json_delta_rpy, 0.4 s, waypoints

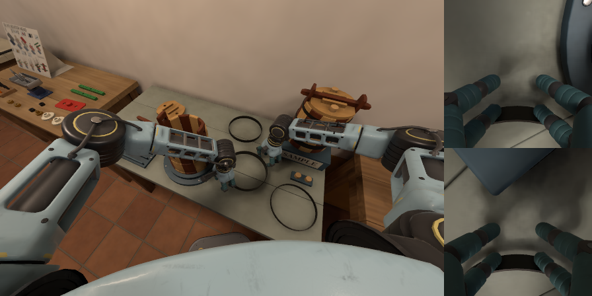R 450 -274 25, 0 0 -100, -94 -35 0, 35, tips 19 -26 131, 19 26 131, -19 26 131, -19 -27 131. L 371 -55 25, 0 1 -100, 94 35 0, 36, tips 19 26 131, 19 -26 131, -19 -27 131, -19 26 131. Base. Head -9 55. Camera 126 -13 632, 56 -8 -82, -15 -99 0

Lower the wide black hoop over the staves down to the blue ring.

{"right": {"position": {"x": -3.3, "y": 7.1, "z": 80.8}, "rotation": {"roll": 1.1, "pitch": 0.3, "yaw": -0.6}, "thumb": {"thumb_x": 0.0, "thumb_y": -0.2, "thumb_z": 0.0}, "index": {"index_x": 0.0, "index_y": 0.3, "index_z": 0.1}, "middle": {"middle_x": 0.0, "middle_y": 0.2, "middle_z": 0.0}, "ring": {"ring_x": 0.0, "ring_y": 0.5, "ring_z": -0.2}}, "left": {"position": {"x": 1.2, "y": 4.2, "z": 81.0}, "rotation": {"roll": -1.6, "pitch": -0.4, "yaw": -0.4}, "thumb": {"thumb_x": 0.0, "thumb_y": 0.1, "thumb_z": 0.0}, "index": {"index_x": 0.0, "index_y": -0.1, "index_z": -0.1}, "middle": {"middle_x": 0.0, "middle_y": 0.4, "middle_z": -0.2}, "ring": {"ring_x": 0.0, "ring_y": 0.0, "ring_z": 0.4}}, "base": {"forward": 0.1, "left": 0.2, "turn_left": 0.0}}
